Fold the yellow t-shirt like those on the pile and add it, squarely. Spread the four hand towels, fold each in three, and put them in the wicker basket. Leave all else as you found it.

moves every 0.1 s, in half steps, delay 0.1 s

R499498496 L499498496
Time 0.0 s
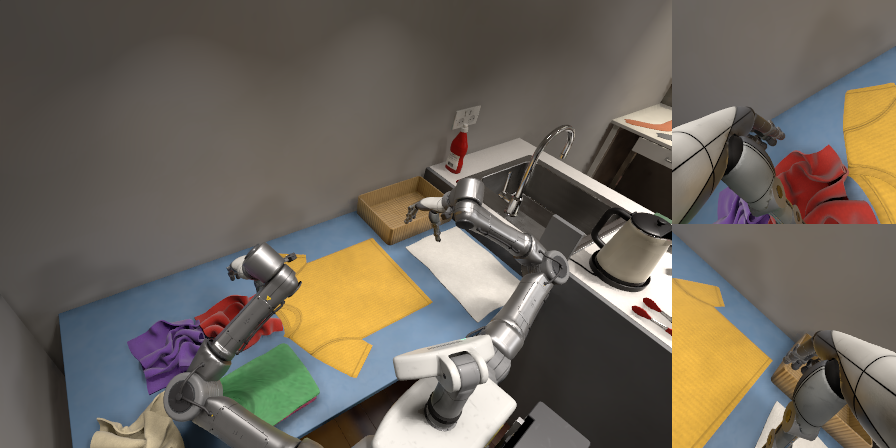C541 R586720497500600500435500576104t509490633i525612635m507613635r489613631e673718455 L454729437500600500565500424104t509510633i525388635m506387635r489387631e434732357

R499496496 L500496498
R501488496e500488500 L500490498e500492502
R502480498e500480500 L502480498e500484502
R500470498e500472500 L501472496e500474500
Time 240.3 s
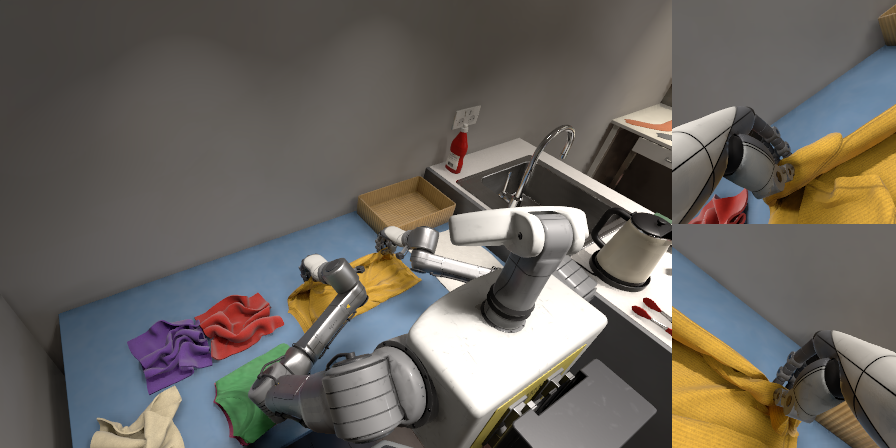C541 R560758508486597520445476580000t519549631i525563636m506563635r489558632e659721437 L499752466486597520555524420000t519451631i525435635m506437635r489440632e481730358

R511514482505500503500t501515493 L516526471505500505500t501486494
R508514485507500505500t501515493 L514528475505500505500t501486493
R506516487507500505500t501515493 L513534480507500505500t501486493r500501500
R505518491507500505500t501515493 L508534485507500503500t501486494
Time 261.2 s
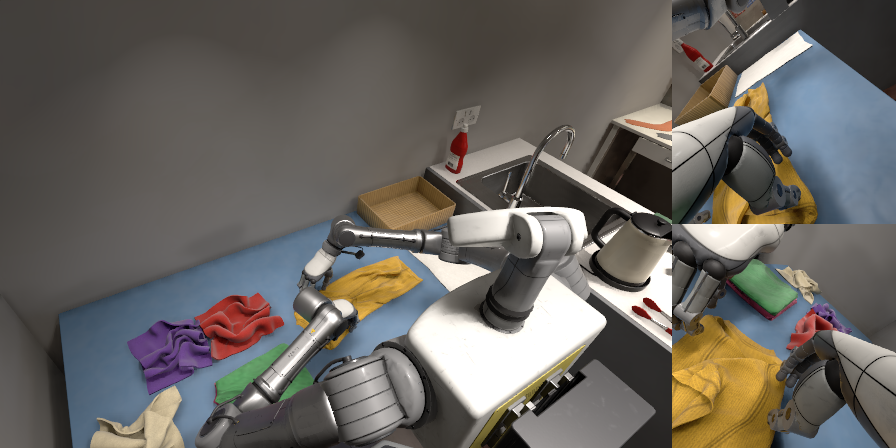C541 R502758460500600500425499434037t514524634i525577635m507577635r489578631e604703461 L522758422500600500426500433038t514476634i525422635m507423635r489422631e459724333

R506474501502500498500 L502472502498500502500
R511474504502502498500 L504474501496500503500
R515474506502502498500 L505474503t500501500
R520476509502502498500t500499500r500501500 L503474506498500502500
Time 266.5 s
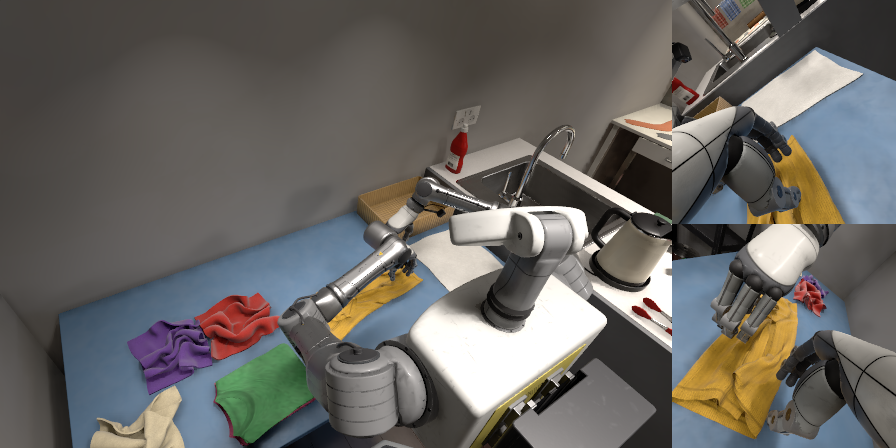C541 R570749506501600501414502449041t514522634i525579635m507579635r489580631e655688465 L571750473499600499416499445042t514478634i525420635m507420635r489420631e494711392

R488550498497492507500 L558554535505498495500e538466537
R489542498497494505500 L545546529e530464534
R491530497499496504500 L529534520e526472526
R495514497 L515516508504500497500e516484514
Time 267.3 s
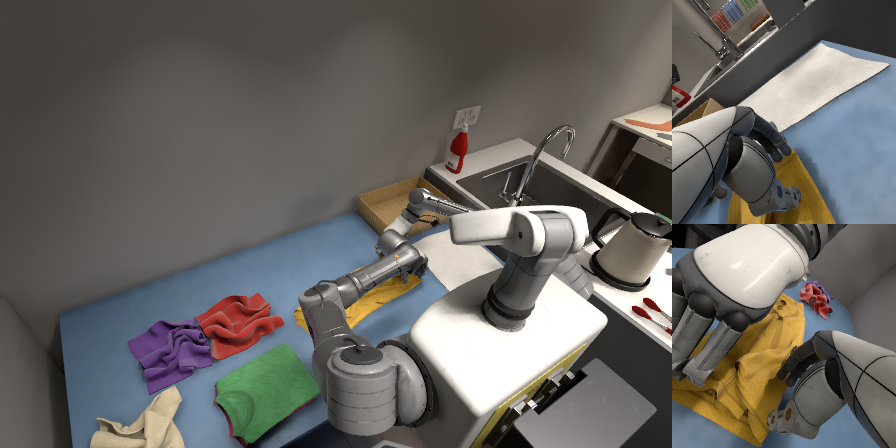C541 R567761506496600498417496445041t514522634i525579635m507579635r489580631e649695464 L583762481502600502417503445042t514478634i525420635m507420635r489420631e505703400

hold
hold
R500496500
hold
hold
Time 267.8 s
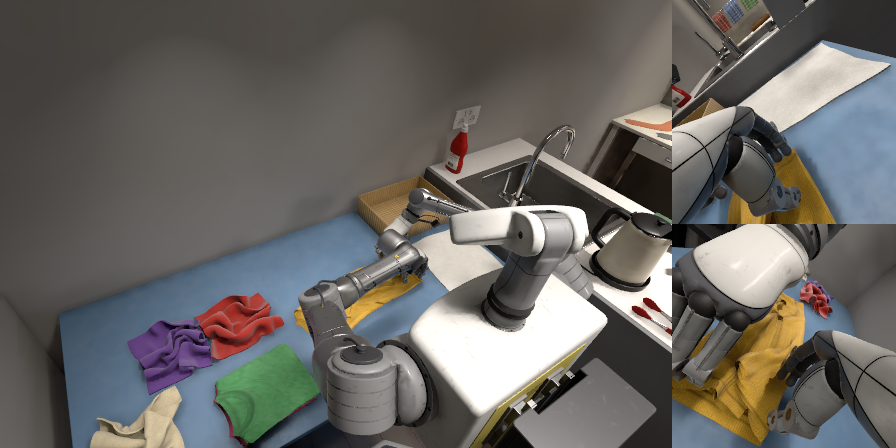C541 R567761507497600498417496445041t514522634i525579635m507579635r489580631e648694464 L583762481502600502417503445042t514478634i525420635m507420635r489420631e505703400

hold
R499502496 L500502498
R502506498 L502504498e504490510
R504512497 L504510499e504484512
R504516499 L502512502e506486511
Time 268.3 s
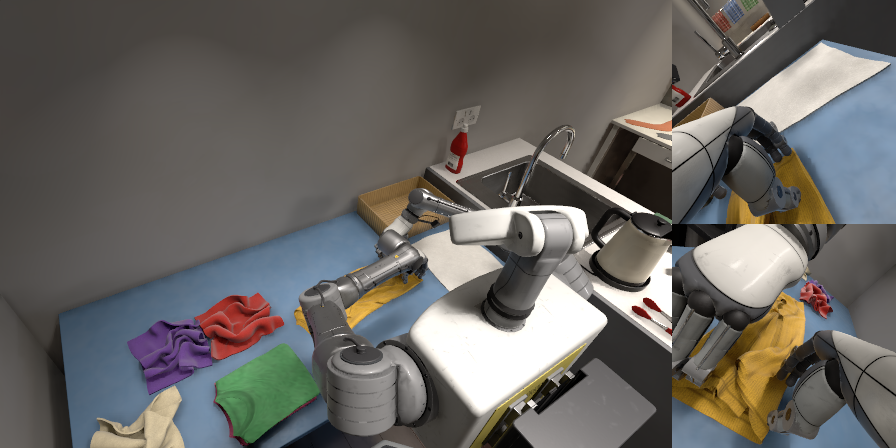C541 R567762507497600498417496445041t514522634i525579635m507579635r489580631e648695464 L583763481502600502417503445042t514478634i525420635m507420635r489420631e505703400

R506518499500500498500 L504514501500500498500e511490508
R506518497 L504512499e509490509
R504512497 L504510499e509488507
R502508498 L502508498e507488507
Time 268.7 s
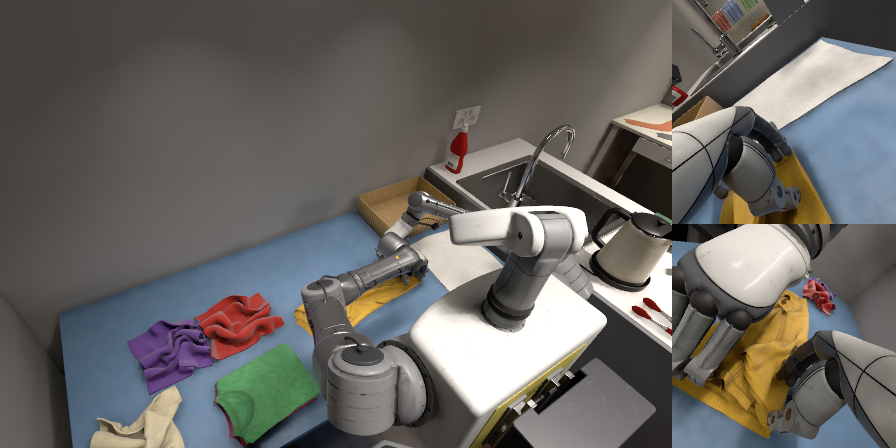C541 R568766507497600498417497445041t514522634i525579635m507579635r489580631e647696463 L584766482503600501417503445042t514478634i525420635m507420635r489420631e506701402

R502504498 Le505492505
hold
hold
hold
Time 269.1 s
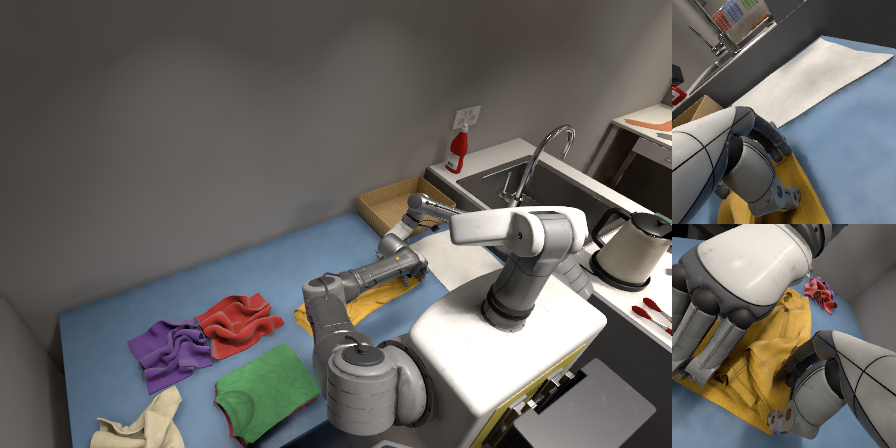C541 R569767507497600498417497445041t514522634i525579635m507579635r489580631e647697463 L585767483503600502417503445042t514478634i525420635m507420635r489420631e506699403

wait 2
R500500498 L499500496
R500502498 L499502496
R499504496 L502504498
R499506496 L502504498
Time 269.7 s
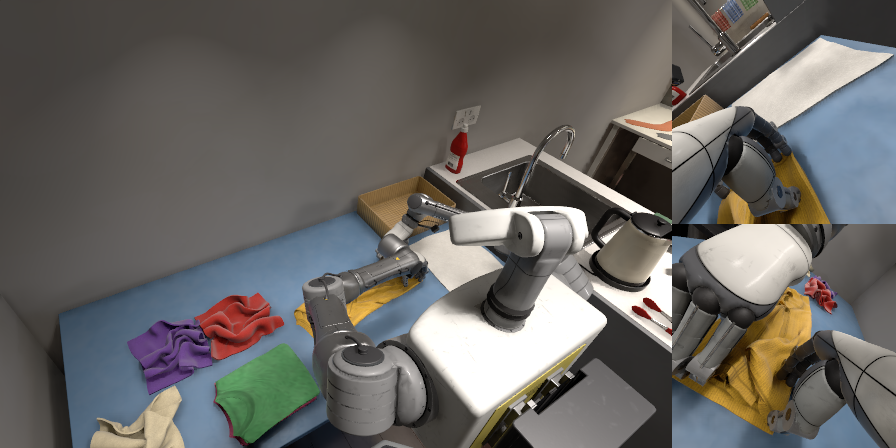C541 R569768507497600498417497445041t514522634i525579635m507579635r489580631e647697463 L585768483503600502417503445042t514478634i525420635m507420635r489420631e507700403

R499508496m500501500 L499504496
Rt500502500i500499500m500499500r500498500 L499504496t500499500i500501500m500502500r500502500
R497502496t500506499i500498500r500495500 L497504496t500496500i500502500r500505500
R495502495t501512498i499494499m500497500r500494500 L497504494t501487498i499507499m500504499r500506500
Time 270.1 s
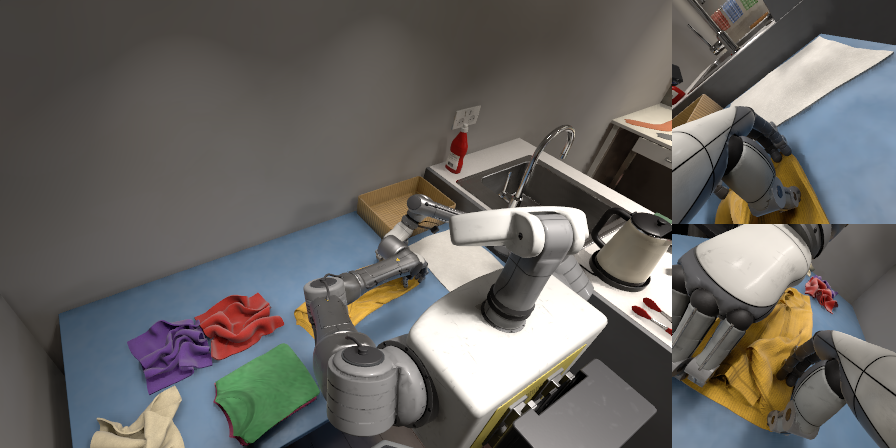C541 R569769507497600498417497445040t514522634i525579635m507579635r489579631e646698463 L585769483503600502417503445041t514478634i525421635m507421635r489421631e507700403

R495502495t502519495i499490498m500495499 L495506495t502478495i499511498m500506498
R495502495t502521494i499488497m500494498r500497500 L495504495t502478494i499512497m500507498r500503500
R495502495t501516496i499490498m500494499r500497500 L495502495t501484496i500509498m500506499r500504500
R495504495t500510498i500493499m500495500r500497500 L495502493t499491498i500506499m500505500r500505500
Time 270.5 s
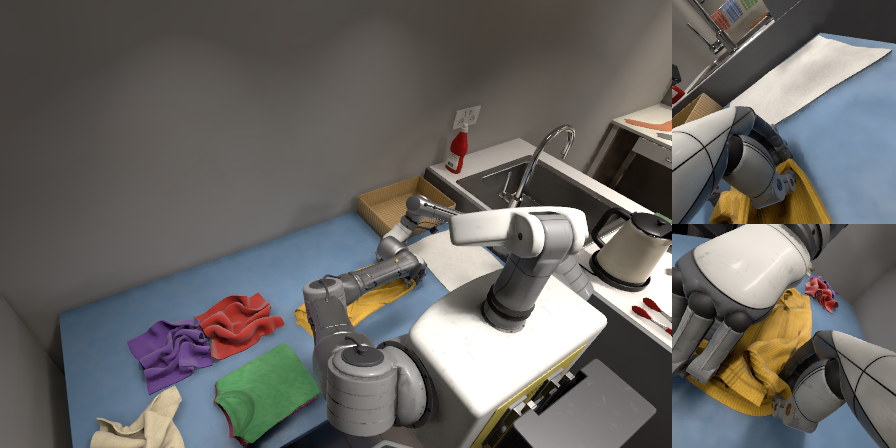C541 R568769507497600498417497445010t518544629i524568633m507573633r489573631e646698463 L584770482503600502417503445009t518456629i524434633m507428633r489427631e506701402

Rt499506499i500494499m500496500r500496500 L495502493t499495499i500505500m500505500r500505500
R497502494t499507498i500494499m500495500r500496500 L495502493t499495499i499505499m500505500r500504500
R495504495t499508497i499493498m500495499r500496500 L493504495t499494499i499506499m500505500r500504500
R495506495t500508497m500495499r500496500 L493504495t499494498m500505499r500504500
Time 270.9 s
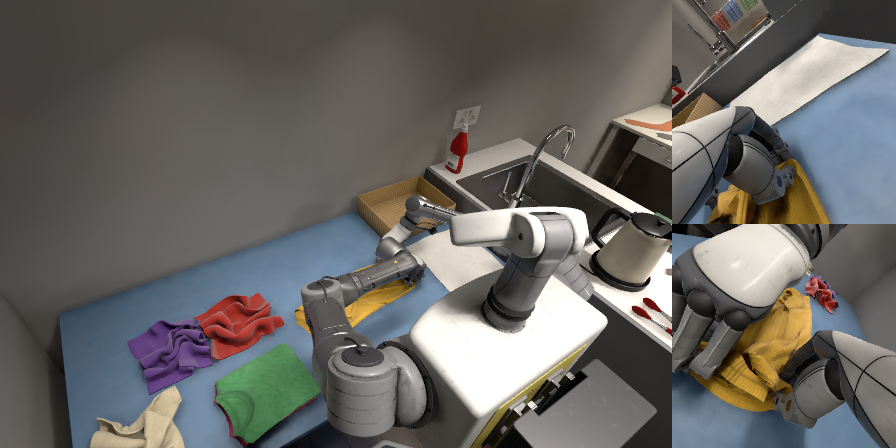C541 R567769506497600498417496445005t518545630i524565633m507569634r489569631e645698463 L583770481503600502417504445003t518453629i524436633m507433633r489432631e506701402

R495506495t500509497i499494499 L493504495t499493498i500507499r500504500
R495504495t500509497 L491506495t499492497i500508498m500505499r500503500
R495504495t500509497i500494499m499497500r500499500 L491506493t500492497r500503500
R495506495t500510496i500493498m499496499r500498500 L491506493t500491496i499508497m499505499
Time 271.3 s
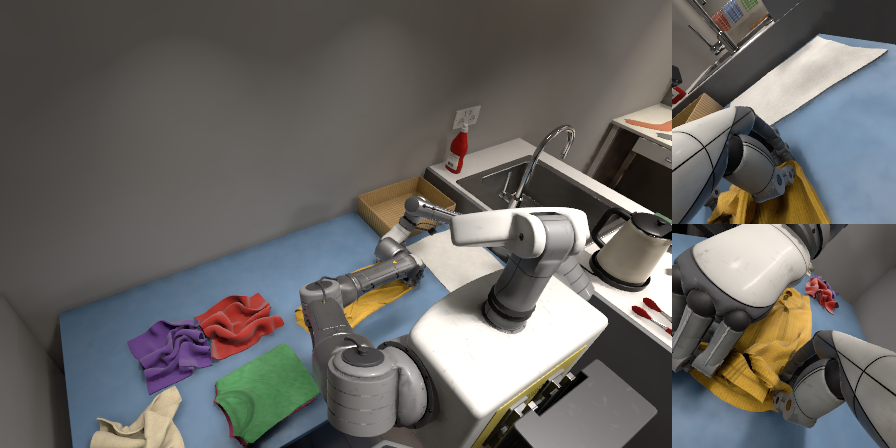C541 R566769506497600498417497445003t518545630i524563633m507566633r489565631e645699463 L583770481504600502417504445001t518453630i524437634m507434634r489436632e505701402

R495506493t500511496 L491508493t500491496m499505499r500502500
R495504493t500511496m500496499r500498500 Lt500491497
R495504495t500511496 L491506493t500491497m500505499
R493506495t500512496i499493498 Lt500490497i499509498
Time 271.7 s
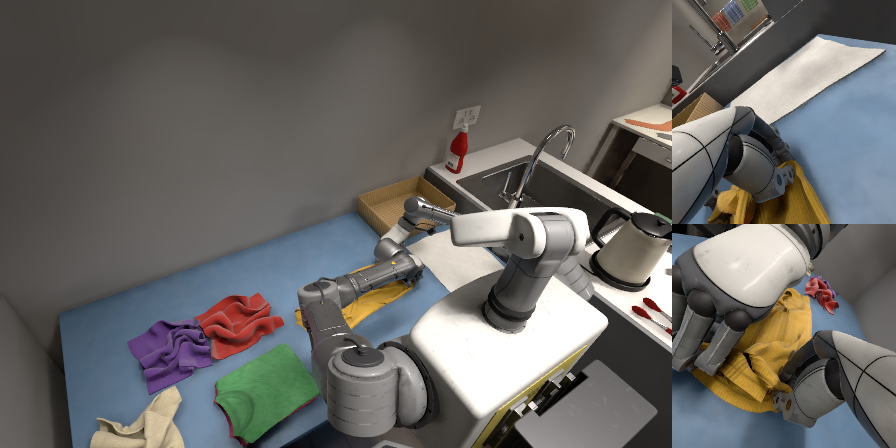C541 R565769505497600498417497445002t518545631i524562633m506565633r489563631e645699463 L582770480504600502417504445000t518453630i524437634m506435634r489438632e503702401

R495504495t500512496 Lt500490496i499509497m500505499r500501500
Rt500512496r500499500 Lt500490496i499510497m500506499
Rt500513495i499492497m500496499 Lt500489495r500502500
Rt500513495 Lt500489495m500506498
Rt500513495m500495499r500499500 L493506495t500489495
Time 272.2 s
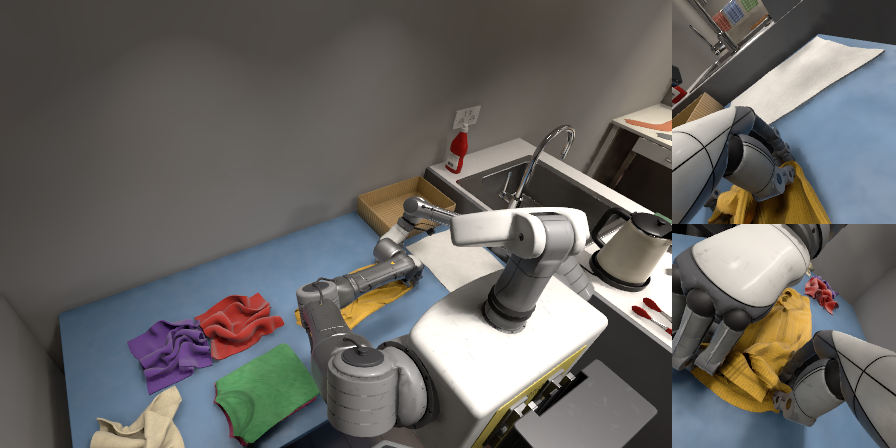C541 R565769505497600498417497445002t518545631i524563634m506565634r489562631e645699463 L582770480504600502417504445000t518453631i525438634m506436634r489439632e503702401

Rt500513495 Lt500488495
Rt501513495 L495506497t500488495
Rt501513495i499491497 Lt500488495
Rt501513495 Lt500488495
Rt501513495 Lt500488495
R499502496t501513495 L495502497t500488495
R497490496t501514495 L495490497500500500500t500488495e491484506
